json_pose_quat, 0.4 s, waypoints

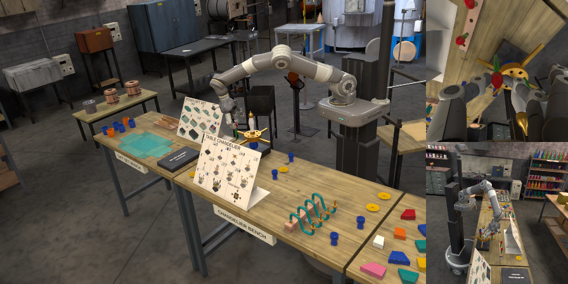R 530 -383 1099, -17 17 -97, -78 -62 3, 16, tips 0 -21 175, 30 102 173, 0 19 177, -30 95 176. Base. Camera 1508 1206 1958, -40 -79 -46, -85 51 -14
{"arm": {"position": [0.530, -0.383, 1.099], "rotation": [0.038, -0.894, 0.432, 0.114], "gripper": 0.016, "thumb": [0.000, -0.021, 0.175], "index": [0.030, 0.102, 0.173], "middle": [0.000, 0.019, 0.177], "ring": [-0.030, 0.095, 0.176]}, "base": [0.000, 0.000, 0.000]}

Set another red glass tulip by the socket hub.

{"arm": {"position": [0.467, -0.381, 1.132], "rotation": [0.020, -0.943, 0.305, 0.128], "gripper": 0.002, "thumb": [0.000, 0.002, 0.164], "index": [0.030, 0.098, 0.175], "middle": [0.000, -0.017, 0.158], "ring": [-0.030, 0.094, 0.176]}, "base": [0.000, 0.000, -0.001]}
